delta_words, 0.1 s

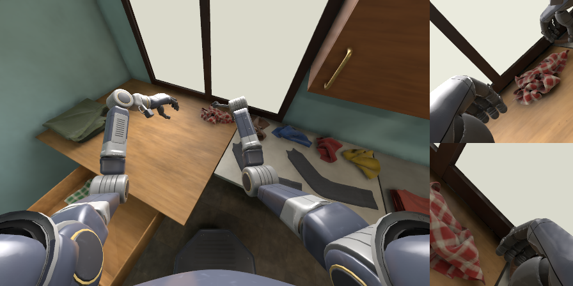R 109 548 631, 4 98 21, 17 -21 96, 43, tips 15 18 124, 21 76 125, 4 77 125, -13 77 122, -27 79 109. L -211 466 554, 22 94 26, -60 34 -72, 42, tips 15 -19 124, 21 -75 125, 4 -75 125, -12 -76 121, -28 -78 109. Base. Head 0 52. Camera 1387, 0 79 61, 100 0 0

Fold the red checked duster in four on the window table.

R down 17 away 7 open 1t500500500i500500500m500499500r500500500l500500500 L right 0 close 1t500500500i500500500m500500500r500500500
